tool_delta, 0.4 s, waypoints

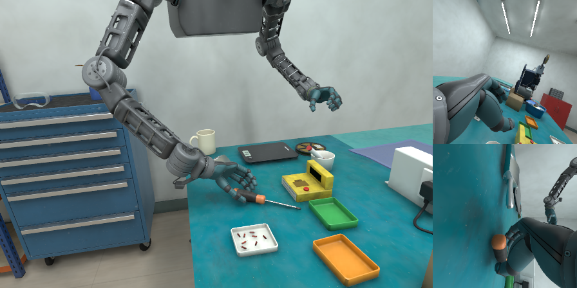R 61 421 676, 69 64 -33, 43 0 90, 46, tips 15 16 124, 21 78 125, 4 78 126, -12 78 122. L 364 227 921, -44 39 -81, -71 40 58, 44, tips 14 -17 124, 21 -76 126, 4 -76 126, -13 -77 121. Base. Camera 1196, -2 35 93, 100 6 0

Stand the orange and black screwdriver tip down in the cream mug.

R508500507500500500501t500499500i500500500m500499500r500500500 L500500500500500500501t500501500m500500500r500500500 B500500500
